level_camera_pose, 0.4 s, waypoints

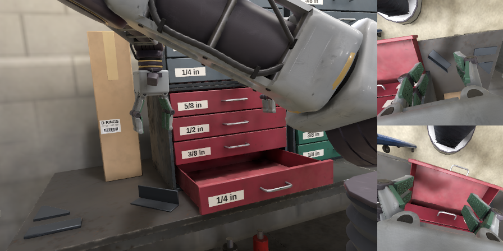R 300 80 794, 0 100 0, -95 0 -33, 112. L -104 82 687, -6 100 6, -88 -3 -48, 70. Camera 329, -1 13 99, 100 8 0
R575520448500600500405500467112 L474520422494600506412497452070

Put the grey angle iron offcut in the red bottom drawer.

L475549437477596515437497423070
